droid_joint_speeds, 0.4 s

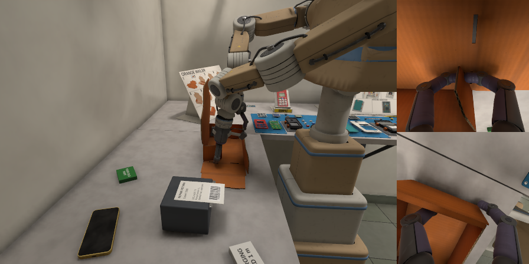R joints 84 -2 -126 84 -62 -4 -21, 341 -133 36, 1 -14 -99, -95 -31 3, 62, tips 0 -43 146, 0 36 147. L joints 59 1 -86 56 -64 -33 44, 419 74 -1, 16 -4 -99, 2 100 -3, 0, tips 0 9 127, 0 -5 128. Torso joints 594. Base. Camera 414 800 412, 9 -92 -38, -100 -9 -1

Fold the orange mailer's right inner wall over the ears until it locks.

[-0.01, -0.01, -0.03, -0.01, 0.03, -0.08, -0.22, 0.81, 0.000, 0.018, -0.014, 0.000, -0.020, -0.008, 0.00, 0.00, 0.00, 0.01, -0.01, 0.00, 0.01, 1.00, 0.000, 0.000, 0.000, 0.000, 0.000, 0.000, -0.002, 0.000, 0.000, 0.000]
